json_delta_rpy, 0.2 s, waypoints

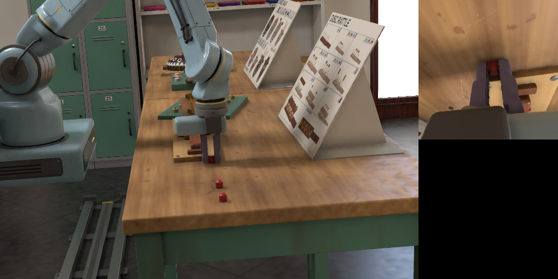R 472 -228 14, 0 0 -100, -100 1 0, 13. Base. Camera 386 -1626 405, 5 97 -25, 100 -7 -6

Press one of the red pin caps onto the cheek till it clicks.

{"arm": {"grip": 0.00}, "base": {"forward": 0.0, "left": 0.2, "turn_left": 0.0}}
